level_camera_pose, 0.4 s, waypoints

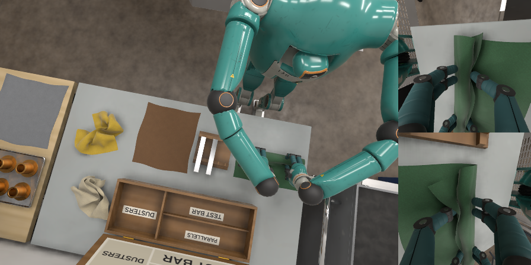R 239 930 55, 9 89 44, 18 -45 88, 22, tips 0 -19 145, 12 21 147, -12 21 147. L 376 929 27, 10 90 43, -17 44 -88, 23, tips 0 19 146, 12 -21 147, -12 -21 146. Base. Camera 1804, 0 99 17, 100 0 0
R560732264509589544518455588022t500500500i500500500m500500500 L594732257510590543483544412023t500500500i500500500m500500500 B500500500

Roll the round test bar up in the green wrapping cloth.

R559733261509590543518456588021t500499501i500497499m500497499 L593733254510590542483543411021t500501500i500502500m500503500
